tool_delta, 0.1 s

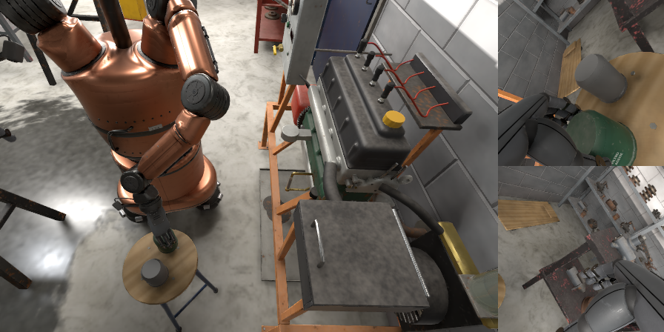R -385 319 244, 0 100 0, 23 0 -97, 81, tips 13 -10 103, 18 89 104, 3 90 105, -11 90 102. L -235 760 291, 1 100 0, -54 0 84, 57, tips 13 -5 105, 18 -74 105, 3 -76 105, -10 -71 102. Camera 1303, 4 79 61, 100 -5 0

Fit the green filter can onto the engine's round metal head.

R500500500 L500500500500500500484t503457489i499527496m501516498r500508499
